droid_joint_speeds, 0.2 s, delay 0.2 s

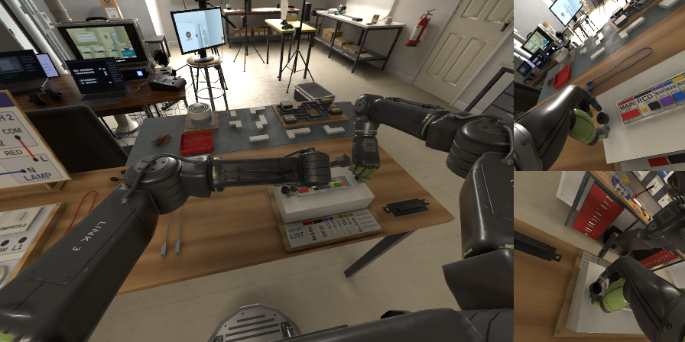R joints 95 47 -113 55 116 -112 -161, 454 -420 101, 0 1 -100, -98 22 1, 10, tips 16 30 124, 15 64 126, 7 45 63, -10 43 56, -22 42 51. L joints 81 -13 -91 82 44 -100 104, 443 -162 101, 1 -1 -100, -98 -21 -1, 20, tips 15 -23 124, 15 -71 125, 7 -43 74, -10 -40 66, -21 -39 60. Torso joints 442. Camera 103 -17 562, 68 -11 -73, -16 -99 0

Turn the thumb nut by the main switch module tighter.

[0.00, 0.00, 0.00, 0.00, 0.00, 0.00, -0.01, 1.00, 0.000, 0.000, 0.000, 0.000, 0.000, 0.000, 0.000, 0.000, 0.000, 0.000, 0.000, 0.000, 0.000, 0.000, 0.000, 0.00, -0.01, 0.00, -0.01, 0.00, 0.00, 0.00, 0.79, 0.000, 0.000, 0.000, 0.000, 0.000, 0.000, 0.000, 0.000, 0.000, 0.000, 0.000, 0.000, 0.000, 0.000, 0.000, 0.000]
